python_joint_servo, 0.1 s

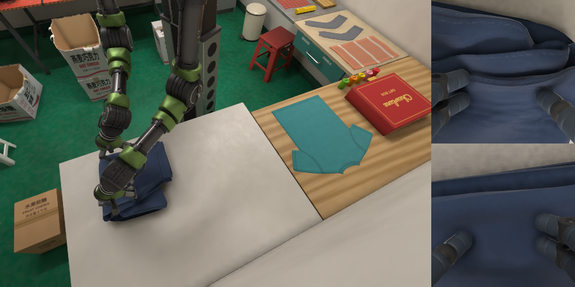R joints -48 10 75 -39 -73 -93, 445 93 67, 5 9 -99, -88 48 0, 57, tips 0 -37 145, 12 37 146, -12 37 146. L joints 7 6 79 28 -54 133, 555 241 59, 0 0 -100, 88 -48 0, 60, tips 0 39 146, 12 -38 147, -12 -38 147. Torso joints 759. Base. Camera 504 617 865, -41 -28 -87, -63 77 5
right.servo_j([-0.844, 0.168, 1.314, -0.689, -1.278, -1.626])
right.gripper.move(0.057)
right.move_thumb(0.000, -0.037, 0.145)
right.move_index(0.012, 0.037, 0.146)
right.move_middle(-0.012, 0.037, 0.146)
left.servo_j([0.129, 0.110, 1.371, 0.484, -0.947, 2.330])
left.gripper.move(0.060)
left.move_thumb(0.000, 0.039, 0.146)
left.move_index(0.012, -0.038, 0.147)
left.move_middle(-0.012, -0.038, 0.147)
torso.move(0.759)
base.move(0.000, 0.000, 0.000)

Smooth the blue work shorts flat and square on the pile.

right.servo_j([-0.844, 0.176, 1.282, -0.694, -1.258, -1.610])
right.gripper.move(0.060)
right.move_thumb(0.000, -0.040, 0.145)
right.move_index(0.012, 0.038, 0.147)
right.move_middle(-0.012, 0.038, 0.147)
left.servo_j([0.130, 0.110, 1.362, 0.491, -0.937, 2.322])
left.gripper.move(0.062)
left.move_thumb(0.000, 0.041, 0.146)
left.move_index(0.012, -0.037, 0.147)
left.move_middle(-0.012, -0.039, 0.147)
